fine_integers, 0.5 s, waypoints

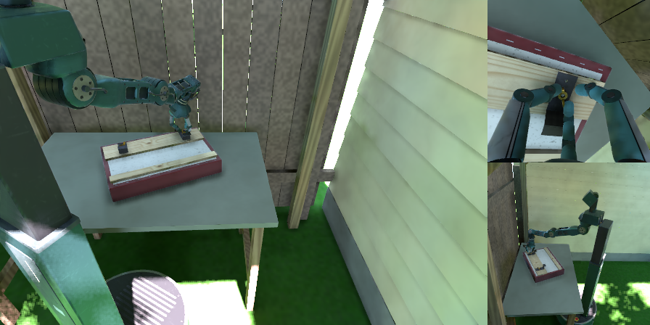R 643 114 114, 18 2 -98, 68 -73 11, 26, tips 0 -22 153, 18 11 152, -18 11 152. Base. Camera -319 -678 819, 73 35 -59, 46 -89 5
64295,11392,11423,28644,11372,2638,2638,0,-2225,15264,1828,1056,15217,-1829,1056,15228,0,0,0

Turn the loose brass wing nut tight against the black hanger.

64138,10521,11167,31319,-1790,-16,2721,0,-2098,15190,1808,1071,15218,-1874,1140,15263,1,0,3
